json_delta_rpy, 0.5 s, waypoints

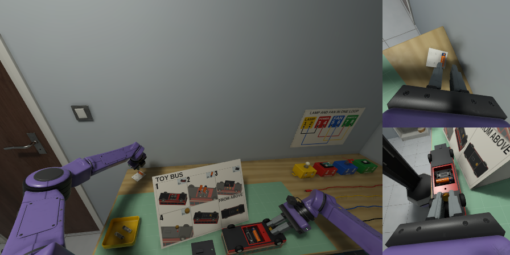R 552 -129 86, -41 63 -66, 83 55 0, 16. L 572 614 101, 29 36 -89, 96 -11 27, 22. Base. Camera 131 41 720, 79 38 -47, 43 -90 0

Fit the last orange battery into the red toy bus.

{"right": {"position": {"x": 0.1, "y": -0.9, "z": -6.1}, "rotation": {"roll": -0.4, "pitch": -0.2, "yaw": 0.0}, "grip": 0.00}, "left": {"position": {"x": 2.4, "y": 9.5, "z": -39.9}, "rotation": {"roll": 2.1, "pitch": -0.3, "yaw": 1.6}}}
